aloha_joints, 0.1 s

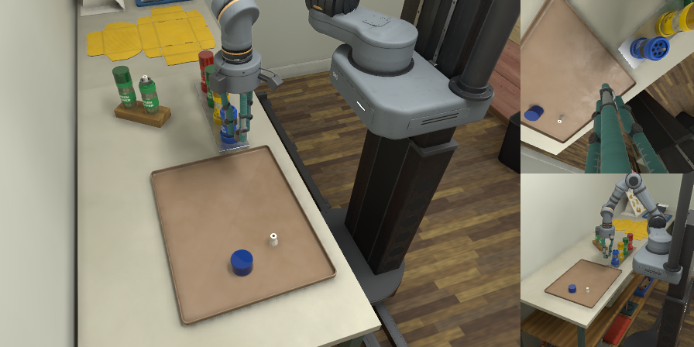R joints 63 -88 27 126 -8 32 17, 404 -15 146, 1 0 -100, 1 -100 0, 30. Torso joints 813. Base. Camera 588 718 766, -21 -67 -71, -95 31 0
[1.096, -1.529, 0.465, 2.195, -0.147, 0.553, 0.291, 0.24, 0.813, 0.000, 0.000, 0.000]

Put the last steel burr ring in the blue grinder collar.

[1.167, -1.441, 0.412, 2.223, -0.168, 0.586, 0.135, 0.01, 0.813, 0.000, 0.000, 0.000]
